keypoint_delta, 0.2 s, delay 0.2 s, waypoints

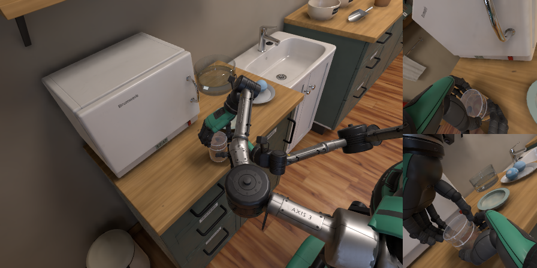R -12 677 575, -96 29 7, 7 0 100, 57, tips 15 11 125, 21 84 125, 4 83 125, -12 83 122, -28 79 109. L -17 628 581, 1 100 -3, 98 0 20, 65, tips 15 -8 125, 21 -88 126, 4 -89 126, -13 -83 122, -27 -84 109. Camera 727, -8 72 69, 99 11 0

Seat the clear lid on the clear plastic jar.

R500499501502502512499502484t501544487i499475496m501484497r500493499l500500500 L501504499485501498514501504t500483499i500511500m500507500r500501500
